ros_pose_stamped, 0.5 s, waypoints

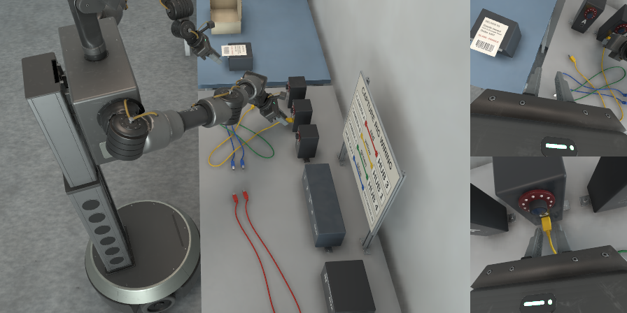R 700 20 826, 62 -18 -76, -28 -96 0, 25. L 513 308 977, 62 -9 -78, -14 -99 1, 28. Base. Camera 68 -1086 2139, 22 59 -78, 94 -35 0
right_pose: {position: {x: 0.7004, y: 0.0197, z: 0.8256}, orientation: {x: 0.929, y: -0.134, z: 0.340, w: 0.050}}
right_gripper: {position: 0.0247}
left_pose: {position: {x: 0.5125, y: 0.3081, z: 0.9765}, orientation: {x: 0.940, y: -0.067, z: 0.334, w: 0.026}}
left_gripper: {position: 0.0277}
base: {forward: 0.0000, left: 0.0000, turn_left: 0.000}

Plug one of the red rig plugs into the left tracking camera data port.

right_pose: {position: {x: 0.6643, y: 0.0141, z: 0.8689}, orientation: {x: 0.943, y: -0.044, z: 0.330, w: 0.033}}
right_gripper: {position: 0.0277}
left_pose: {position: {x: 0.5123, y: 0.3079, z: 0.9768}, orientation: {x: 0.940, y: -0.067, z: 0.334, w: 0.026}}
base: {forward: 0.0001, left: 0.0000, turn_left: 0.000}
